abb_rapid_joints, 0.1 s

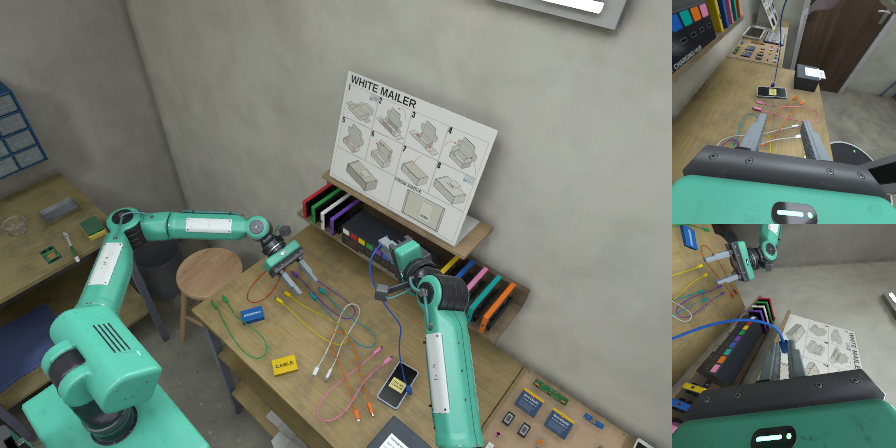R joints 108 49 -77 90 -47 49 -127, 653 -136 521, 35 89 -29, -5 33 94, 11. L joints 94 49 -94 98 144 -48 117, 607 90 239, 0 -88 -47, -100 0 -1, 51. Torso joints 525. Base. Camera 72 -541 1256, 52 50 -69, 69 -73 -1
T_ROB_R: MoveAbsJ [108.0,49.4,-76.6,90.3,-47.3,48.9,-127.4], vmax, fine, tool0;
T_ROB_R: g_MoveTo 11.1;
T_ROB_L: MoveAbsJ [94.1,49.3,-93.6,98.5,144.0,-47.5,116.9], vmax, fine, tool0;
T_ROB_L: g_MoveTo 50.8;
Set_torso [525.1];
Set_base [0.0,0.0,0.0];

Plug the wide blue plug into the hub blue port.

T_ROB_R: MoveAbsJ [108.6,49.0,-76.3,89.5,-47.3,49.5,-126.9], vmax, fine, tool0;
T_ROB_R: g_MoveTo 0.0;
Set_base [0.1,0.0,0.0];
